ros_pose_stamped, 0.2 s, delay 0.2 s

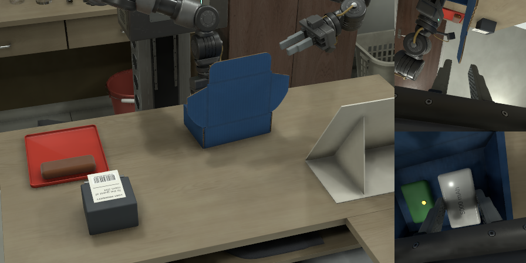R 570 -47 52, 25 1 -97, 5 -100 0, 52. L 641 142 271, 4 -95 -31, 100 5 0, 30. Base. Camera 2052 -632 1045, -79 28 -55, 34 94 0
right_pose: {position: {x: 0.5696, y: -0.0472, z: 0.0522}, orientation: {x: -0.992, y: -0.023, z: -0.128, w: 0.004}}
right_gripper: {position: 0.0516}
left_pose: {position: {x: 0.6409, y: 0.1422, z: 0.2707}, orientation: {x: 0.559, y: 0.584, z: -0.407, w: 0.426}}
left_gripper: {position: 0.0296}
base: {forward: 0.0000, left: 0.0000, turn_left: 0.000}

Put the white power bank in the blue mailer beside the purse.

right_pose: {position: {x: 0.5699, y: -0.0481, z: 0.0208}, orientation: {x: -0.991, y: -0.022, z: -0.131, w: 0.003}}
right_gripper: {position: 0.0482}
left_pose: {position: {x: 0.6407, y: 0.1422, z: 0.2708}, orientation: {x: 0.559, y: 0.584, z: -0.407, w: 0.426}}
base: {forward: 0.0001, left: 0.0000, turn_left: 0.000}
